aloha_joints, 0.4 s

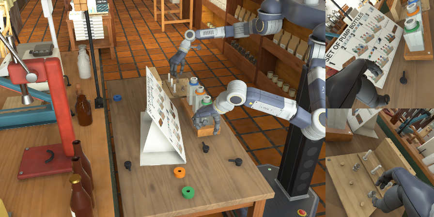R joints 84 68 -89 66 100 -59 -58, 472 -491 57, 0 0 -100, 87 50 0, 29, tips 15 25 124, 24 69 126, 6 69 125, -10 40 66, -21 39 60. L joints 55 60 -68 86 75 -75 -30, 536 217 145, 0 0 -100, -64 77 0, 57, tips 15 -11 124, 24 -83 126, 7 -83 126, -10 -40 66, -21 -39 60. Torso joints 599. Base. Camera 908 1175 861, -17 -84 -52, -98 21 -2
[0.953, 1.042, -1.180, 1.502, 1.311, -1.303, -0.518, 0.60, 0.015, -0.011, 0.124, 0.024, -0.083, 0.126, 0.007, -0.083, 0.126, -0.010, -0.040, 0.066, -0.021, -0.039, 0.060, 1.472, 1.185, -1.546, 1.149, 1.747, -1.029, -1.010, 0.30, 0.015, 0.025, 0.124, 0.024, 0.069, 0.126, 0.006, 0.069, 0.125, -0.010, 0.040, 0.066, -0.021, 0.039, 0.060, 0.599, 0.000, 0.000, 0.000]

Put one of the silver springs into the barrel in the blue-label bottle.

[0.954, 1.042, -1.180, 1.502, 1.311, -1.303, -0.518, 0.60, 0.015, -0.010, 0.124, 0.024, -0.083, 0.126, 0.007, -0.083, 0.126, -0.010, -0.040, 0.066, -0.022, -0.040, 0.059, 1.455, 1.131, -1.548, 1.096, 1.728, -1.004, -1.061, 0.31, 0.015, 0.025, 0.124, 0.023, 0.069, 0.126, 0.006, 0.069, 0.125, -0.010, 0.039, 0.066, -0.021, 0.039, 0.060, 0.599, 0.000, 0.000, 0.000]
